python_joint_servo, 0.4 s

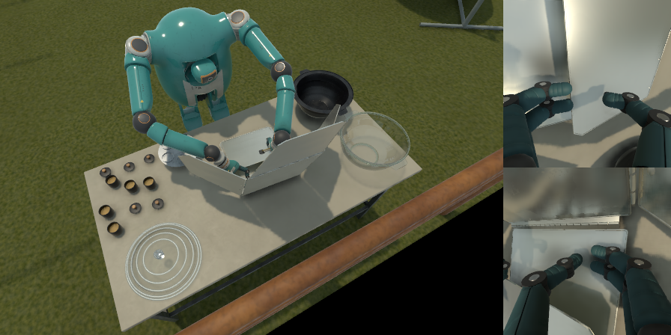R joints 77 33 -83 71 -107 31 -33, 600 11 26, 37 48 -79, 13 -87 -47, 10, tips 0 -15 145, 12 13 147, -12 11 146. L joints 90 33 -95 47 -69 85 -155, 525 185 57, -35 2 -94, -93 6 35, 35, tips 0 27 129, 12 -25 130, -12 -24 130. Torso joints 468. Base. Camera 1191 -214 1185, -48 21 -85, 41 91 0
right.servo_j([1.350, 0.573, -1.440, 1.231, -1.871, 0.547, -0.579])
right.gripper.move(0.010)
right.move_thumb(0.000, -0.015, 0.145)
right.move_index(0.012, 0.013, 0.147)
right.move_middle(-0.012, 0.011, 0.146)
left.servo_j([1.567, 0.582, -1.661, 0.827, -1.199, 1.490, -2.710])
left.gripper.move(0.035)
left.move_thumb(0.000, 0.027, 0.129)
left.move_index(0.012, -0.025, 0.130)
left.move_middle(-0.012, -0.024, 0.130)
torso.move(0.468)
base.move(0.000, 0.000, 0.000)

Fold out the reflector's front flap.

right.servo_j([1.338, 0.563, -1.446, 1.209, -1.873, 0.534, -0.592])
right.gripper.move(0.030)
right.move_thumb(0.000, -0.014, 0.145)
right.move_middle(-0.012, 0.050, 0.152)
left.servo_j([1.580, 0.567, -1.655, 0.785, -1.187, 1.518, -2.704])
left.gripper.move(0.041)
left.move_thumb(0.000, 0.032, 0.129)
left.move_index(0.012, -0.025, 0.129)
left.move_middle(-0.012, -0.028, 0.130)
torso.move(0.467)
